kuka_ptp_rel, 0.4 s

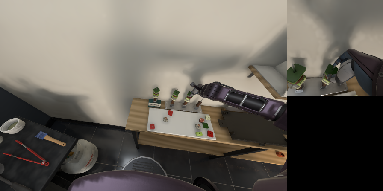R joints 83 60 -104 106 37 -53 106, 557 -239 172, 19 28 -94, 87 -50 2, 17, tips 13 17 105, 13 56 106, 5 37 57, -8 35 51, -18 34 46. Torso joints 776. Base. Head 8 52. Camera 125 8 650, 61 9 -79, 14 -99 0

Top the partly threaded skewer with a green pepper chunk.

PTP_REL {A1 0.02, A2 0.36, A3 0.01, A4 0.28, A5 -0.01, A6 0.03, A7 -0.10}
GRIP(21.0)
SET_thumb({thumb_x 0.3, thumb_y -8.2, thumb_z 0.1})
SET_index({index_x -0.4, index_y 8.7, index_z 1.2})
